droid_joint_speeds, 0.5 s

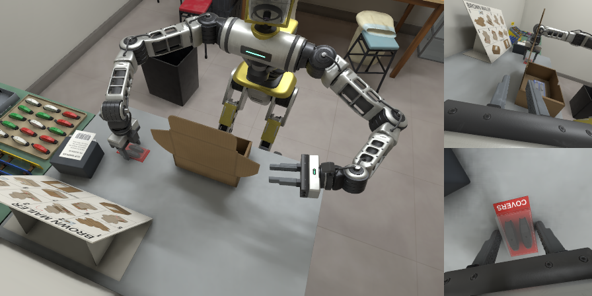R joints 87 42 -88 70 -92 89 -66, 548 -287 815, 0 0 -100, -100 -8 0, 63. L joints 61 66 -56 89 -29 58 -74, 507 221 979, 27 -94 -19, -96 -28 1, 30. Torso joints 288. Base. Camera 898 233 1630, -51 -23 -83, -44 90 2

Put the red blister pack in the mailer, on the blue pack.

[0.00, 0.00, 0.00, 0.00, 0.00, 0.00, 0.00, 0.48, 0.00, 0.00, 0.00, 0.00, 0.00, 0.00, 0.00, 0.73, 0.000, 0.000, 0.000, 0.000]
